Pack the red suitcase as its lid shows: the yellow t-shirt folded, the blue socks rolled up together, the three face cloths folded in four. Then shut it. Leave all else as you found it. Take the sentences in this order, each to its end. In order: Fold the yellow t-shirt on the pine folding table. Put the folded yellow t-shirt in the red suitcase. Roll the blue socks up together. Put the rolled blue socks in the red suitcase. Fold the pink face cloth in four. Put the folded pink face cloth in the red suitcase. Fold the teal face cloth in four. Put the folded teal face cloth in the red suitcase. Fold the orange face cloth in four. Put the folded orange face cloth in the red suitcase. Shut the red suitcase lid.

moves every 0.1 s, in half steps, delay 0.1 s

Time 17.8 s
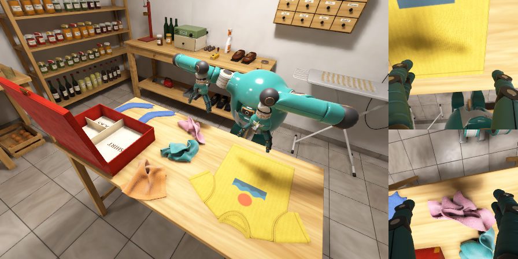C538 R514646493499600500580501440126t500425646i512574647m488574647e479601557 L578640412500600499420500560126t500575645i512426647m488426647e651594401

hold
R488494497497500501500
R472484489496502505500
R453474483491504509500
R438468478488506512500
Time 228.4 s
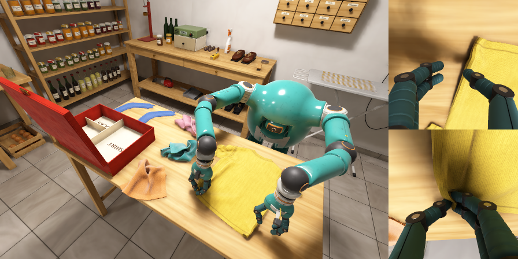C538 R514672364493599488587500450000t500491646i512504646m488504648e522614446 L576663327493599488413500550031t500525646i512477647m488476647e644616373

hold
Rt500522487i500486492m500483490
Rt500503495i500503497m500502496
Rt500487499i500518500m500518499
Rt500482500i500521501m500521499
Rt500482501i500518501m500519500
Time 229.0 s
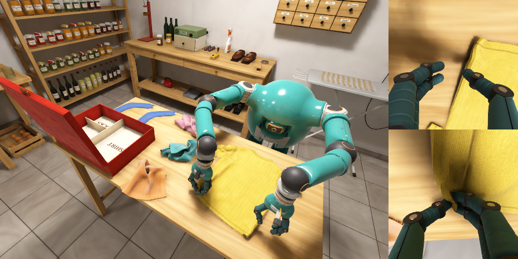C538 R515672364493599488587500450003t500489644i512509645m488509646e522614446 L577663327493599488413500550031t500525645i512478646m488476647e644616373

Rt500492500i500508500m500509500
Rt500498500i500502500m500502500
Rt500501500
hold
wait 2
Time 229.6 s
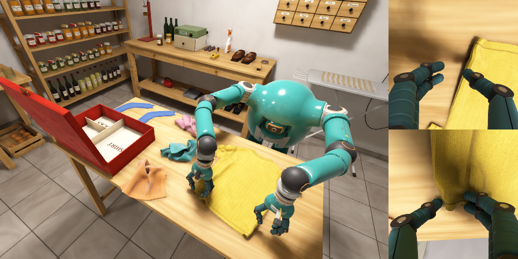C538 R515672364493599488587500450034t500474645i512525646m488525646e522614446 L577663327493599488413500550031t500525645i512478646m488476647e644616373

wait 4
R499494502
R498486504
R497478505
R497474507
R495472506501500498500
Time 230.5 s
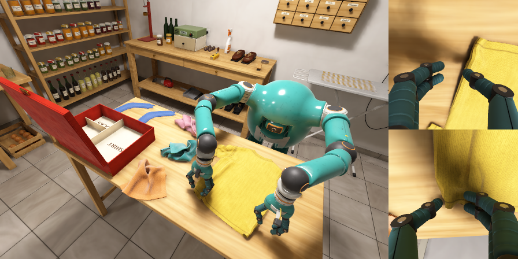C538 R514669364493599488587500450034t500474645i512525646m488525646e522613446 L577663327493599488413500550031t500525645i512478646m488476647e644616373

R495472506
R495472506e498480504
R497472505
R498476504
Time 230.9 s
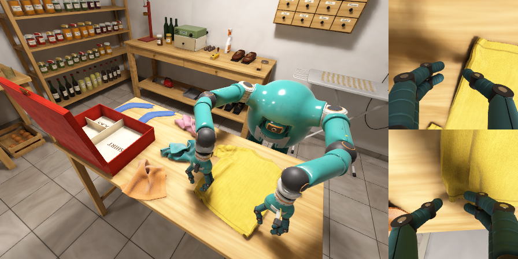C538 R513663366493599488587500450034t500474645i512525646m488525646e521610447 L577663327493599488413500550031t500525645i512478646m488476647e644616373

R498486504
hold
R500498500
hold
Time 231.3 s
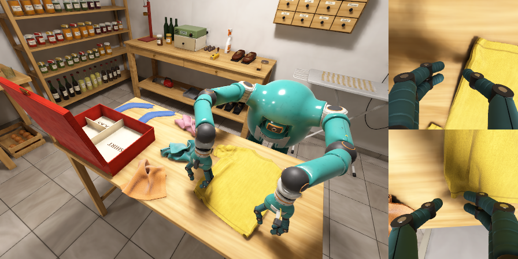C538 R513659367493599488587500450034t500474645i512525646m488525646e521608448 L577663327493599488413500550031t500525645i512478646m488476647e644616373

hold
B504500500
B515500500
B526500500
B528500500
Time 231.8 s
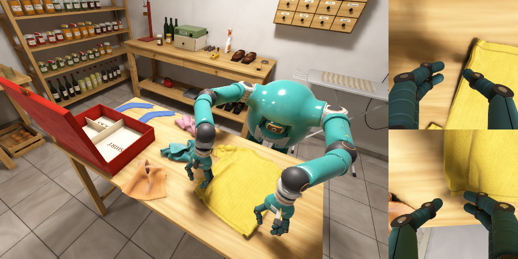C538 R512659365493599488587500450034t500474645i512525646m488525646e520608446 L576662325492599487413500550031t500525645i512478646m488476647e643616371

R497504496 B518500500
hold
L505490509500500500500
hold
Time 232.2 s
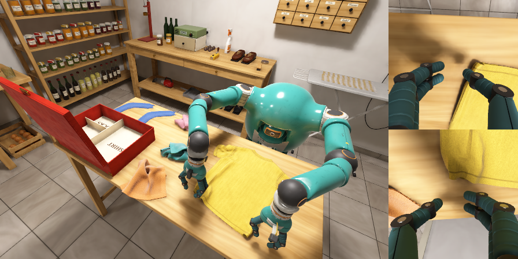C538 R508659357493599488587500450034t500474645i512525646m488525646e516608439 L571663318493599488413500550031t500525645i512478646m488476647e638616364

hold
hold
hold
hold
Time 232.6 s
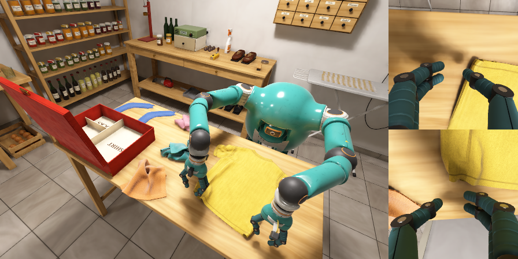C538 R508660358493599488587500450034t500474645i512525646m488525646e516608439 L572663318493599488413500550031t500525645i512478646m488477647e638616364

hold
hold
R502504501501502498500t500505500i500495500m500495500 L494502504501502498500t500494500i500505500m500506500
R505510504504504497500t500511500i500489500m500489500 L488504508501504498500t500497500i500501500m500502500
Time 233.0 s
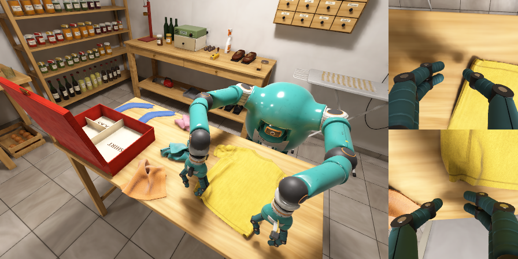C538 R508659358493599488587500450034t500474645i512525646m488525646e516608439 L572663318493599488413500550030t500524645i512478646m488477647e638616365

R507516508504506497500t500511500i500489500m500489500 L482508511504506497500t500492498i500505499m500506499
R508518506506506496500t500505500i500496500m500496500 L480510510504506497500t500497500i500503500m500503500
R508518506506506496500t500506498i500495499m500495499 L477510511502508496500t500496500i500504500m500505500
R510518507506506496500t500502500i500497500m500498500 L477508511502508496500t500497501i500503501m500504501
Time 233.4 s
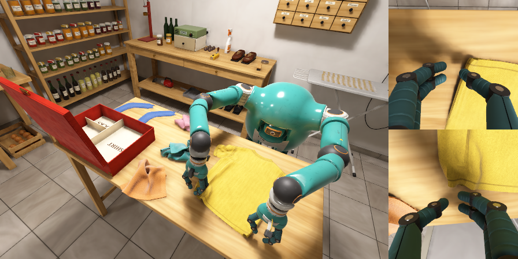C538 R509662359495599491585499447014t500484645i512515646m488515646e517609438 L568665320494599491415500553019t500518645i512482646m488482646e632616368

R509518509505508494500t500503501i500496501m500496501 L474508512504506497500i500504500m500504500
R509518509505508494500t500504499i500496499m500496499 L480508515502506496500t500495498i500504499m500505498e426496569
R507518508506508496500t500515493i500488495m500488495 Lt500485494i500511496m500512496e452496546
R507518508506506496500t500503499i500497499m500497499 L499502502t500497499i500502499m500502499
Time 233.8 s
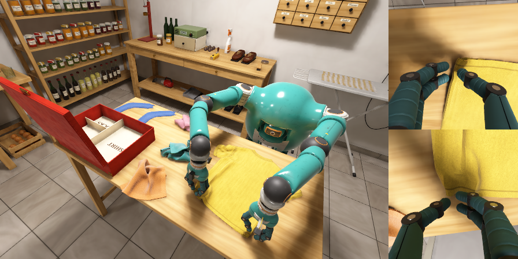C538 R511666361499600495582498442007t500488645i512511647m488512646e517611438 L563667323496600493418501557011t500514645i512486646m488487646e619616379

Rt500505499i500495499m500495499 Lt500495499i500504499m500504499
R502504501t500493504i500505503m500505503 Lt500508503i500496502m500495502
Ri500505502
Lt500506502
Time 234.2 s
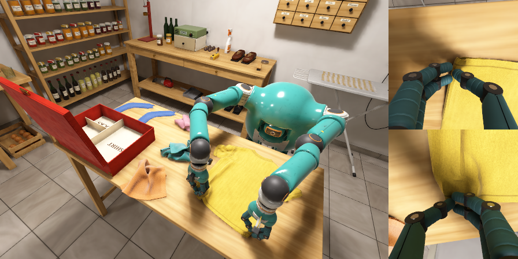C538 R512669362500600498580499440000t500494643i512506645m488507645e517613437 L563667323497600493418502558000t500508643i512490645m488491645e617615381

hold
hold
R501502503500502500500 L498502504500502500500e525506470
R502504505 L498504508e558510447
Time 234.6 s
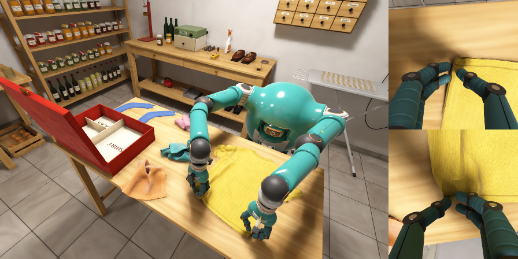C538 R512669362500600498580499440005t500489645i512511647m488511647e517613437 L563667323497600492418502558009t500514645i512487646m488488646e617615381

R503508508 L503508512499502502500e557510445
R502508510501500498500 L503510517500504500500e546506466
R502508510501502498500 L501506516497504501500
R503514512 L501514516
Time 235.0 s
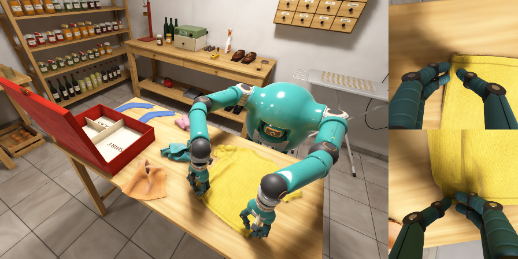C538 R513669363500600498580498439005t500488645i512511647m488511647e515613439 L563668325496600492420502559009t500514645i512487646m488488646e628617371

R503506508 L501506512499502502500
R502506505 L500506509
R501504503501500498500 L500504504500502500500
hold
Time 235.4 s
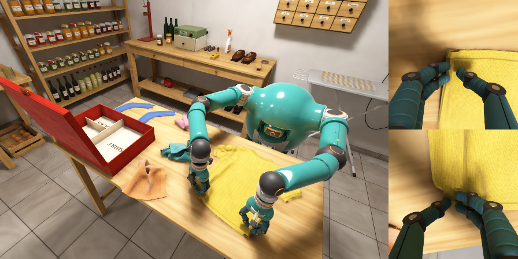C538 R514672365501600499579498439005t500488645i512511647m488511647e514614441 L563670328496599490420502561009t500514645i512487646m488488646e632618368

hold
hold
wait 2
R500504500 L500502500
R502506501 L500506500
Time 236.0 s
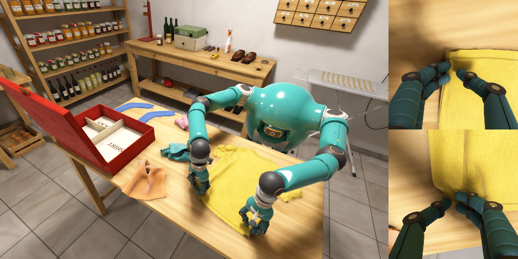C538 R514672365502600499579498439005t500488645i512511647m488511647e514614441 L563670328496599490421503561009t500514645i512487646m488488646e632618368

R502506501 L500506500
R500506500 L500506500
R498506499 L500506500
R500506500 L501506498
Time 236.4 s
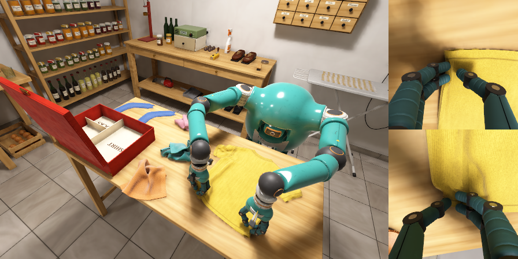C538 R514673365502600499579498439005t500488645i512511647m488511647e514615441 L563671328496599490421503561009t500514645i512487646m488488646e632619367

R500506500t500499500 L499506497
Lm500499501
hold
R500506500 L501506498t500501501m500498501
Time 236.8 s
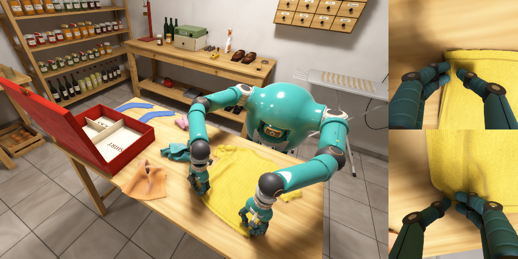C538 R514673365502600499579498439005t500488645i512511646m488511647e514615441 L563671328496599490421503561009t500514645i512487646m488488646e632619368

hold
hold
Rt500499501
Lm500497501
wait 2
R498508499
R499508497i500501501m500501501 L504508495t500502501
R500506496502498501500t500498501 L511506492500498500500
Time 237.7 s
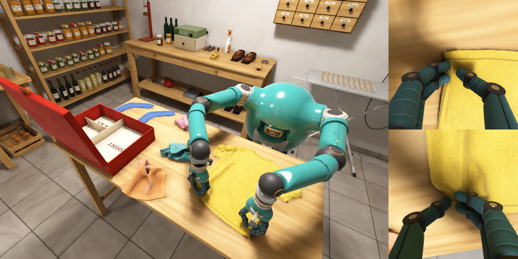C538 R514673365502600499579498439005t500488645i512511646m488510646e514615440 L564671328496599490421502561010t500514646i512487646m488488646e633619367

R501506494 L516506490501496498500m500497502
R500506491499496502500m500502500 L518508489501496498500
R500508491 L518508489501496498500m500497501
R502506492500496500500 L518508489501496498500
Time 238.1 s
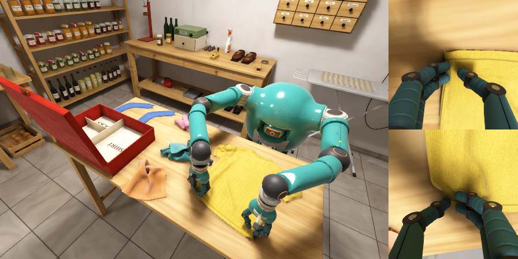C538 R514673364501600498580499441006t500488646i512510647m488511646e515615439 L567671326496599491419502559011t500515646i512487646m488488647e635619366

R502506490500496500500t500499500 L518506491501496498500t500499500
R502506490500496500500 L518506491501496498500
R502506490500496500500i500502500 L518508489501496498500
R502506490499496502500 L518506491501496498500
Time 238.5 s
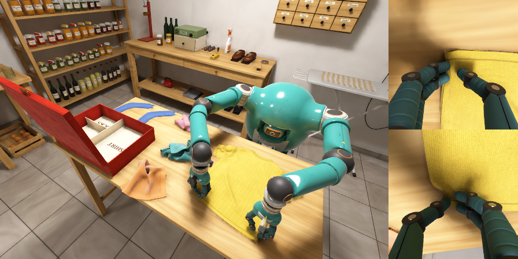C538 R514673363501600499582499443007t500487646i512510647m488512646e516616438 L570671325497600491418502557011t500515646i512487646m488487647e638619364

R504506491 L519506491501496498500
R505506489500496500500 L520508490503496499500
R505506489500496500500t500501500 L520508490
R507506490499496502500m500500501 L519506491501496498500t500499499
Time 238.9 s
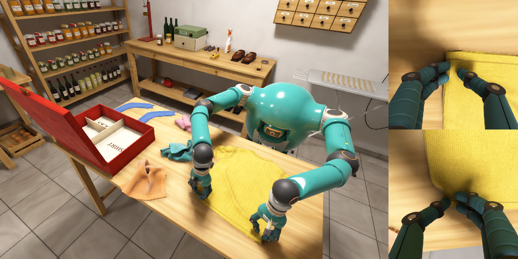C538 R515673361500600498583499445007t500487646i512511646m488512646e517616436 L573671323497600492417502555011t500515646i512487646m488486647e641619363

R508506488i500501501 L519506491501496498500
R508508488498498499500 L519508491501496498500t500498499m500499500
R508508488498496499500 L519506491501496498500
R509508486499496502500 L519506491501496498500m500498501
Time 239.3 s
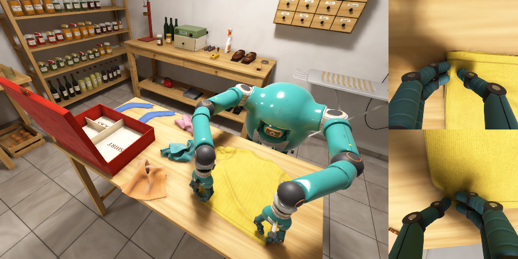C538 R517673359500600497585498447006t500488645i512511646m488511647e519616435 L577671322498600493415502553010t500514645i512487646m488487646e644619361

R511508485499496502500 L519506491503496499500
R511506485 L521506492
R511506485499496502500m500499500 L521506492501496498500
R510508487 L519508493501496498500
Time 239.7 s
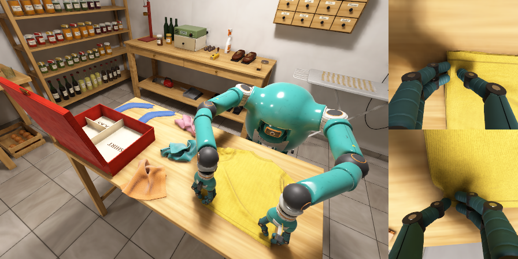C538 R519673356499600496586499449006t500488645i512511647m488511647e521616433 L581671321498600494414501551010t500514645i512487646m488487646e647619360

R507508490 L515508496t500498500
R505506494500498500500i500502501m500500499 L511506496m500497502
hold
L504508497501498498500
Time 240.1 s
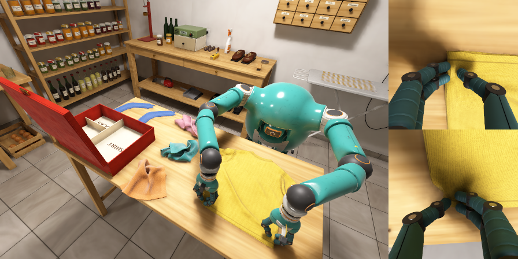C538 R521673354498600495587499451006t500488645i512510646m488511647e523616431 L583671321498600494413501550010t500514646i512487646m488488647e650619359

hold
Ri500503501 L504508497501500498500
hold
Rm500499500
Lm500496502
R499500497 L503502499m500495501
R500482500 L503484499
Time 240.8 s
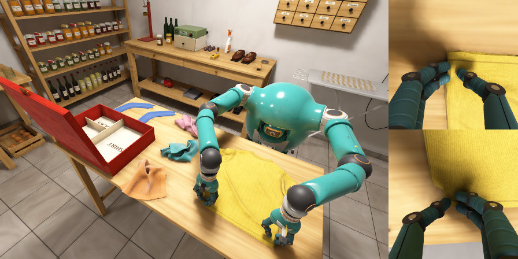C538 R521673354498600495587499451006t500488645i512511646m488512646e523616431 L583671320498600494413501550010t500514646i512487646m488488647e650619359

R501466503t500500501 L502468501
R501456507500498500500i500499500 L505460504500504500500m500501500
R506460516501494498500t500500499 L512462512503510499500t500501500m500503499
R510470531503492499500t500500499i500498499 L524470520503514499500
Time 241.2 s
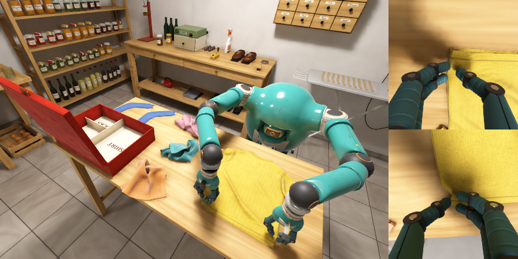C538 R521667355498600496587499451007t500488646i512513647m488511646e523613432 L584666321499600495414502551010t500513645i512487646m488484648e650616359

R511476547503490499500e463478538 L537476528503516499500
R514480560503488499500 L547482537505516498500
R516484569504488500500 L552484544505516498500
R518492575505490498500 L557490548505518498500
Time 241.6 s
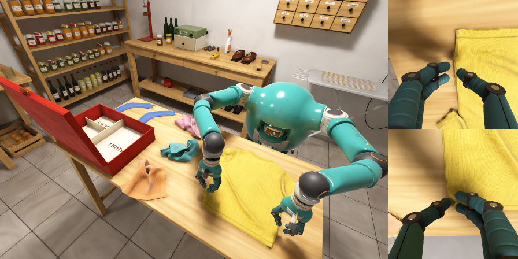C538 R523661364499600497591499458006t500488645i512511646m488511646e516609439 L591660327499600497420501560010t500514645i512487646m488487647e660613357

R519492573504490497500 L554490549505518498500
R520496571503488499500 L546494548505516498500
R520498567503488499500e474488547 L540498547503514499500
R518500561503488499500 L538500546503514499500
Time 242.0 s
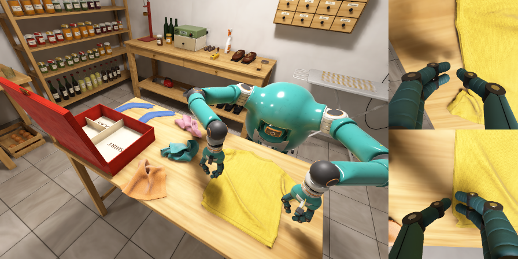C538 R528660380500600499594500465006t500488645i512511646m488511646e507608451 L602658337500600499428501570010t500514645i512487646m488487647e674613355

R519500559501488498500 L536500546501514498500
R519502559501488498500 L534500545501514498500
R519502559501488498500 L534502546500514500500
R521504560503488499500 L534504545500514500500
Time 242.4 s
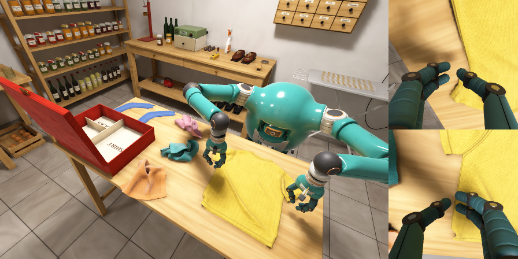C538 R532660393500600499596499474006t500488645i512511646m488511646e502607461 L610658347501600499436501577010t500514645i512487646m488487647e683613355

R522504561503488499500 L534506545501514498500
R521504558501488498500 L534506545503514499500
R521506558501488498500 L534508545502514501500
R523508559500488500500e491490542 L534512545500514500500e534494507
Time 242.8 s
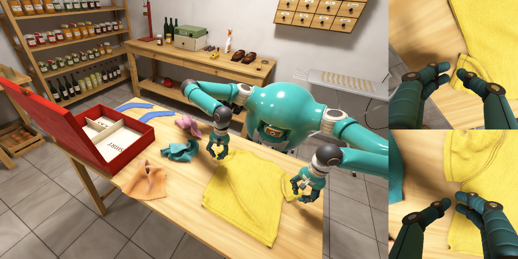C538 R536660406501600500598499483006t500488645i512511646m488511646e499606471 L618659357501600499444501583010t500514645i512487646m488487647e691613356

R521508554500490500500 L532512541501514498500
R516506545501492498500 L526510534501512498500
R511504529501494498500 L516508523
R505502513 L507504510500502500500
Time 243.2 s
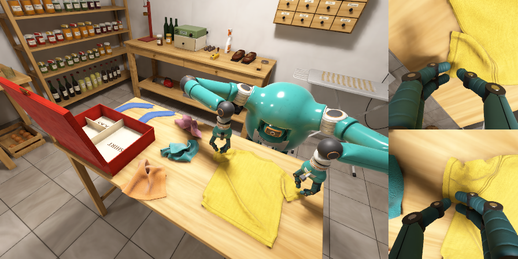C538 R541662417501600499600499490006t500488645i512511646m488511646e497605479 L624662366501600499453502588010t500514645i512487646m488487647e697612358

hold
hold
R499502502500502500500
R502502505500506500500 L503502499
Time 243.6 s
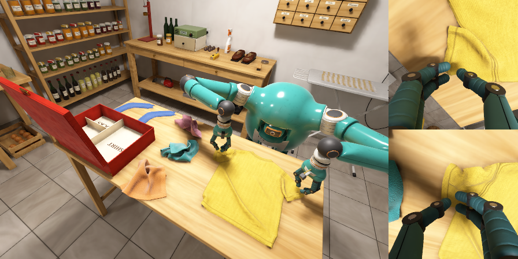C538 R541662419502600500600498491006t500488645i512511646m488511646e497605480 L625662367501600499454502589010t500514645i512487646m488487647e698612358

R503500508500508500500
R502500510500508500500 L503502499
R501502512500510500500 L504502497
R502504510502510501500
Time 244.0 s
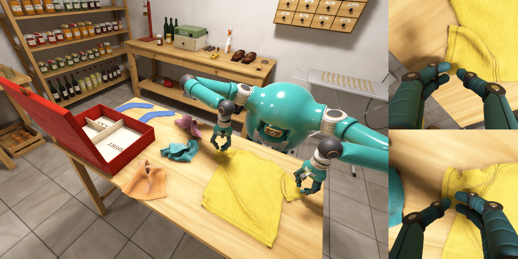C538 R542662421501600499599499486006t500488645i512511646m488511646e497605481 L626663367501600499454502589010t500514645i512487646m488487647e699612358

R502504510502510501500 L503502499
R502504510500508500500 L503504499
R502504510500510500500 L503504499
R501504507500510500500 L501504498
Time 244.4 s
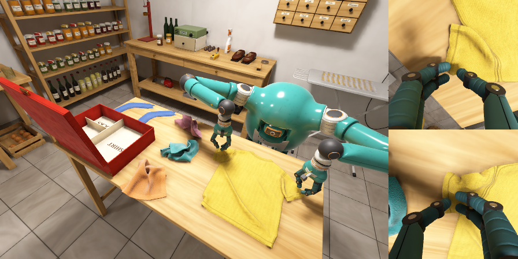C538 R542663423501600500598499479006t500488645i512511646m488511646e497605483 L626663366501600499454502589010t500514645i512487646m488487647e699612358

R501506507500510500500 L501506498
R501508507501508498500 L500506500
R501508507500508500500 L502506501
R499508506500510500500 L502506501
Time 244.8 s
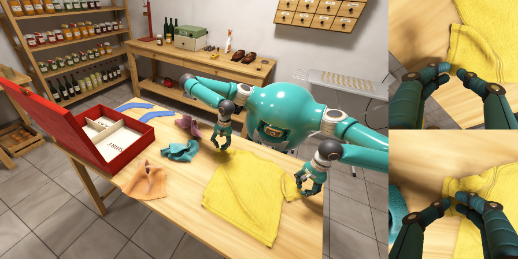C538 R543664425502600500596498472006t500488645i512511646m488511646e496605484 L627664366501600499454502589010t500514645i512487646m488487647e700613358

R499508506500510500500 L502508501
R500508504500510500500 L500508500
R500510504500508500500 L501508498
R500512504500506500500 L500510500
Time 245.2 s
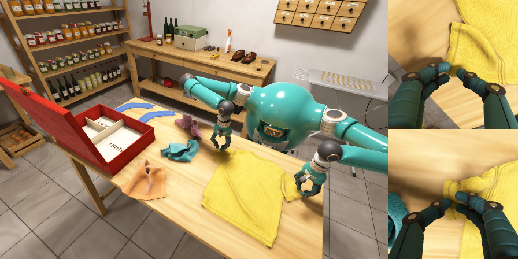C538 R543666426501600500593499464006t500488645i512511646m488511646e496606485 L627666366501600499454501589010t500514645i512487646m488487647e700614358

R498518504 L500514500
R498522504 L500516500
R498522504 L500516500
R499516502 L500512500
